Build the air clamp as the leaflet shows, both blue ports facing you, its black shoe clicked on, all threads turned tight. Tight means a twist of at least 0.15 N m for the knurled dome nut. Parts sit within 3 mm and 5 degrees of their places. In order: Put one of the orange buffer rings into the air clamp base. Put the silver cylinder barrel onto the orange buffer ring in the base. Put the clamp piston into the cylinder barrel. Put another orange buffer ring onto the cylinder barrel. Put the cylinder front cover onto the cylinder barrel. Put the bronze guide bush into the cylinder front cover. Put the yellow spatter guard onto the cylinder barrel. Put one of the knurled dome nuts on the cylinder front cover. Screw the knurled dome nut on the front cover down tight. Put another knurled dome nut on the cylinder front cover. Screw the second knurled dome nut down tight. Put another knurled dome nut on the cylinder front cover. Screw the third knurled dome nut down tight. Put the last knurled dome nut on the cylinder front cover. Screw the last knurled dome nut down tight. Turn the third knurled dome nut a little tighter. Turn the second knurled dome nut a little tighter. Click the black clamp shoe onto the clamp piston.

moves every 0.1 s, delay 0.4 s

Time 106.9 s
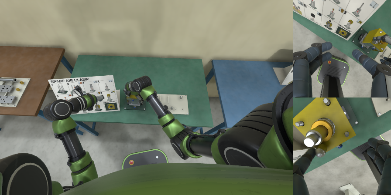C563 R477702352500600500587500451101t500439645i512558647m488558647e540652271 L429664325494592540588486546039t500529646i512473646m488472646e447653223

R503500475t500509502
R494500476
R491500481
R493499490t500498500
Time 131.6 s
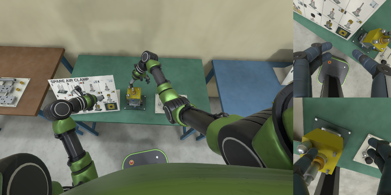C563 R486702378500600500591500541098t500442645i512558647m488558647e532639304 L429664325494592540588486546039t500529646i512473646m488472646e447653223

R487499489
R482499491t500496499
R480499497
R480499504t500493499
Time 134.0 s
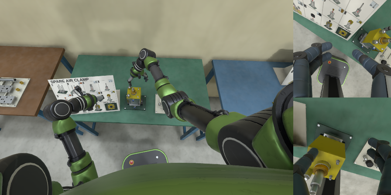C563 R484702381500600500591500541097t500444646i512558647m488558647e530635309 L429664325494592540588486546039t500529646i512473646m488472646e448653222

hold
hold
Rt500498499
R499499498
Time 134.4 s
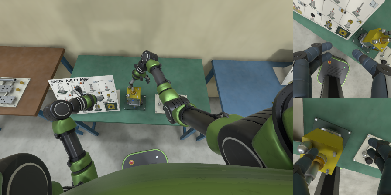C563 R486702378500600500591500541098t500442646i512558647m488558647e532639305 L429664325494592540588486546039t500529646i512473646m488472646e447653223

R495499493
R490499489
R485499489
R481499493t500495499
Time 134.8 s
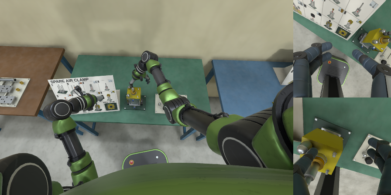C563 R486702378500600500591500541099t500442646i512558647m488558647e532639304 L429664325494592540588486546039t500529646i512473646m488472646e447653223

R480499500t500493499
R481498507t500491499
R485498509t500490499
Rt500493499
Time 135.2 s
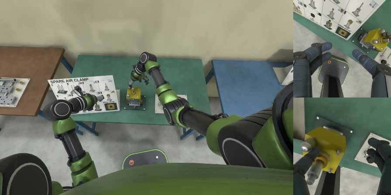C563 R483702375500600500591500542094t500446646i512558647m488558647e531640303 L429664325494592540588486546039t500529646i512473646m488472646e447653223

Rt500499499
Rt500503500
Rt500504501
Rt500504501
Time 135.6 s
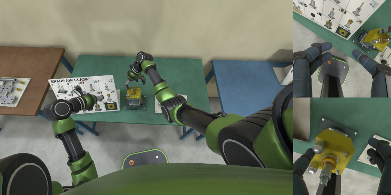C563 R478701377500600500591500542104t500437645i512558647m488558647e529638306 L429664325494592540588486546039t500529646i512473646m488472646e447653224

hold
Rt500503501
R501500504t500504501
R502500511
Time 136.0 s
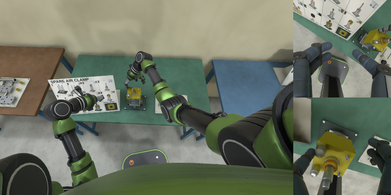C563 R478702377500600500591500541102t500438645i512558647m488558647e529637305 L429664325494592540588486546039t500529646i512473646m488472646e447653222

R506499516
R513499518t500505501
R519499513
R523499504t500507501
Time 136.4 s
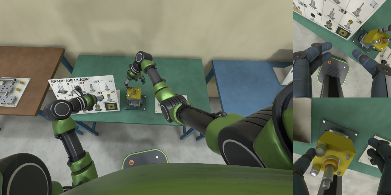C563 R478702377500600500591500541101t500439645i512558647m488558647e529637306 L429664325494592540588485546039t500529646i512473646m488472646e447653223

R522500492
R516499483
R510499481t500501500
Rt500498500
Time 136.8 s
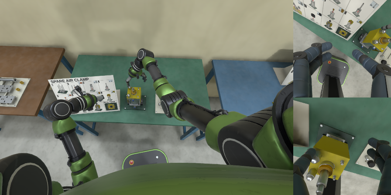C563 R481702382500600500591500541101t500439645i512558647m488558647e529634309 L429664325494592540588485546039t500529646i512473646m488472646e448653222

Rt500497499
hold
hold
Rt500498500
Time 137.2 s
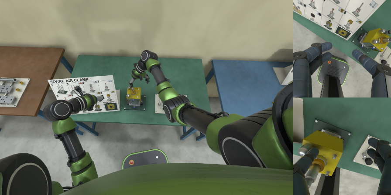C563 R485702378500600500591500541096t500444646i512558647m488558647e531638305 L429664325494592540588486546039t500529646i512473646m488472646e447653223

hold
R498499496t500498500
R493499491t500498500
R487500489t500497500
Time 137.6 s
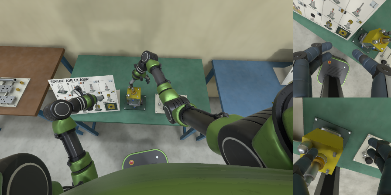C563 R486702378500600500591500542098t500442645i512558647m488558647e532639304 L429664325494592540588486546039t500529646i512473646m488472646e447653223

R482500490
R480500496t500493499
R480499504
R483498508t500490498
Rt500491498
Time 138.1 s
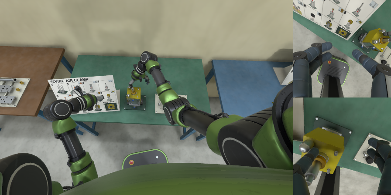C563 R484701376500600500591500541095t500445646i512558647m488558647e532639303 L429664325494592540588486546039t500529646i512473646m488472646e447653223

hold
Rt500501500
Rt500504501
R502498498t500505501
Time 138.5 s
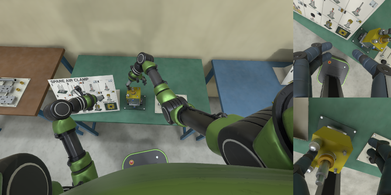C563 R479702376500600499590500543102t500439645i512558647m488558647e529638305 L429664325494592540588486546039t500529646i512473646m488472646e446653224

hold
hold
Rt500504500
R501500500
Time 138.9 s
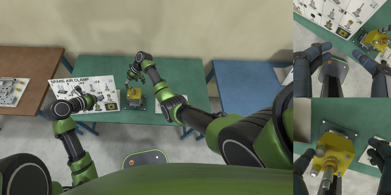C563 R478702377500600500591500541103t500437645i512558647m488558647e529637305 L429664325494592540588486546039t500529646i512473646m488472646e448653222

hold
Rt500504501
hold
Rt500505501
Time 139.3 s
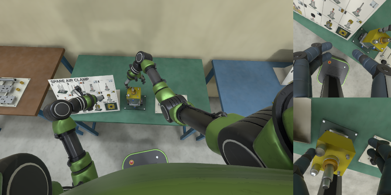C563 R478702377500600500591500541102t500439645i512558647m488558647e529637306 L429664325494592540588485546039t500529646i512473646m488472646e447653223

Rt500505501
hold
Rt500505501
Rt500505501
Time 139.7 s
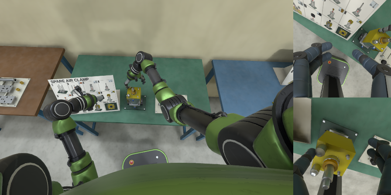C563 R478702377500600500591500541101t500439645i512558647m488558647e529637306 L429664325494592540588486546039t500529646i512473646m488472646e447653223

R502499503t500506501
R502499510
R506499516
R513499519
R520500514
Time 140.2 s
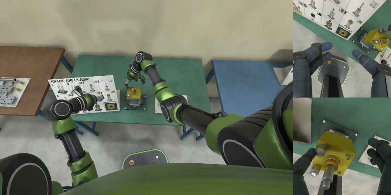C563 R478702377500600500591500541101t500440645i512558647m488558647e529637306 L429664325494592540588485546039t500529646i512473646m488472646e447653223

R524500504t500508502
R523500492
R516499484t500500501
R509498483t500496499
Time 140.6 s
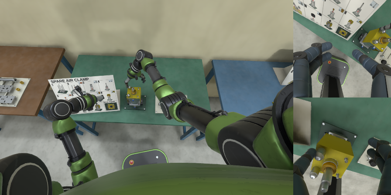C563 R479702381500600500591500541102t500439645i512558647m488558647e528635309 L429664325494592540588485546039t500529646i512473646m488472646e448653223

Rt500495499
hold
hold
hold
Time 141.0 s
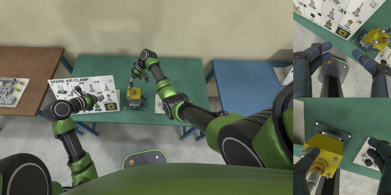C563 R485702380500600500591500541095t500446647i512558647m488558647e531637307 L429664325494592540588486546039t500529646i512473646m488472646e447653222

Rt500498499
hold
R501499497t500506499i500492500m500491500
R503499496t500512500i500488500m500488500
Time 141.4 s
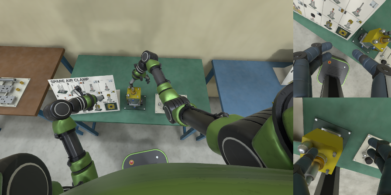C563 R486702378500600500591500541098t500442646i512558647m488558647e532639305 L429664325494592540588486546039t500529646i512473646m488472646e447653223

R506494496501501501500t500512500i500488500m500488500
R509486497503502502500t500512500i500488500m500488500
R513483499506505505500t500512500i500488500m500488500
R518488500511509508500t500512500i500488500m500488500
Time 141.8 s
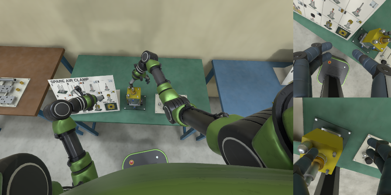C563 R486702378500600500591500541091t500445645i512554647m488553647e532639304 L429664325494592540588486546039t500529646i512473646m488472646e447653223

R523497500514512510500t500512500i500488500m500488500
R526502501517514511500t500512500i500488500m500488500
R528505501518516511500t500512500i500488500m500488500
R530507500518517510500t500503499i500497499m500497499
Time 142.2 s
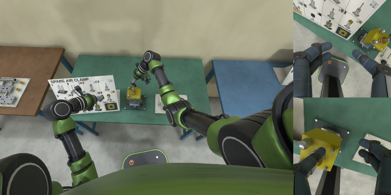C563 R488698377497600504592501539061t500461645i512539647m488538647e534641301 L429664325494592540588486546039t500529646i512473646m488472646e447653223

R533510497517519509500t500513496i500489497m500490497
R537513494515520508500t500502500i500498500m500498500
R542516489511522507500t500511497i500491498m500492498
R548520483507524506500t500498502i500500501m500500501
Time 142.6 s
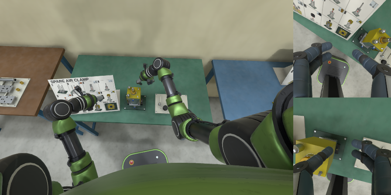C563 R496699378488597522597507525032t500475646i512525647m488525647e541648289 L429664325494592540588486546039t500529646i512473646m488472646e447653223

R552524477501525504500t500505499i500496499m500496499
R555528471495524503500t500513495i500490497m500490497
R554530468489522501500t500501500i500500501m500500501
R552530466485520499500t500492503i500504502m500504502
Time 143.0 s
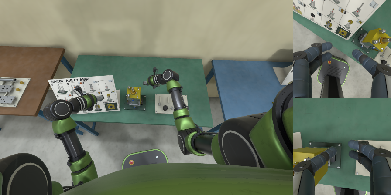C563 R507703377486591538599513505018t500483643i512518645m488519645e547652274 L429664325494592540588486546039t500529646i512473646m488472646e447653223

R548530465482518498500
R545529464479516498500
R542528465478515498500
R540528466477515499500
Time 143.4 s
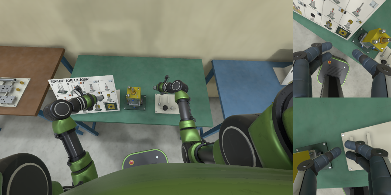C563 R524711369492593536597516480010t500488642i512515645m488515645e550654261 L429664325494592540588486546039t500529646i512473646m488472646e447653223

R534528471480513499500
R525530478486510500500
R516527486491506499500
hold
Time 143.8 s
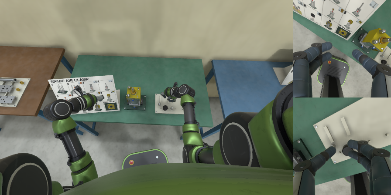C563 R538721358499599516592508461023t500479645i512519646m488519646e550654257 L429664325494592540588486546039t500529646i512473646m488472646e447653223

hold
R500503498500500500500
R500500499
R500500499
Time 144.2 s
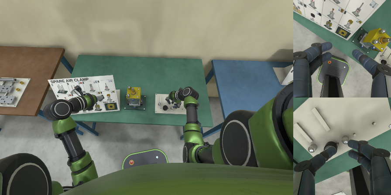C563 R545730351500600501587501451023t500479645i512519646m488519646e550654259 L429664325494592540588486546039t500529646i512473646m488472646e447653223

hold
hold
R500507499
R501515498
R501522497
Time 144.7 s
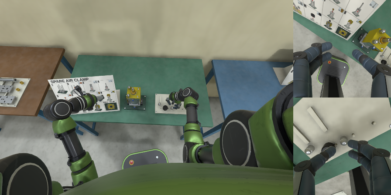C563 R546731351500600500587500451023t500479645i512519646m488519646e550654259 L429664325494592540588486546039t500529646i512473646m488472646e447653223

R501525498
R501524498
R501521499
R500514499
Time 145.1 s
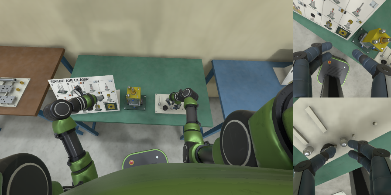C563 R546734351500600500587500451023t500479645i512519646m488519646e551654260 L429664325494592540588486546039t500529646i512473646m488472646e447653223

R500507499
hold
hold
Ri500501500
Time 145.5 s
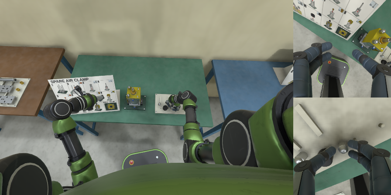C563 R546741351500600500587500451023t500479645i512519646m488519646e551654262 L429664325494592540588486546039t500529646i512473646m488472646e447653223

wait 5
Ri500502501
hold
hold
Rt500505500i500496500m500496500
R500500499500501500500i500495500
Rt500505500i500495500
R499499499500500500500t500505500i500495500m500496500
Rt500505500i500495500m500496501
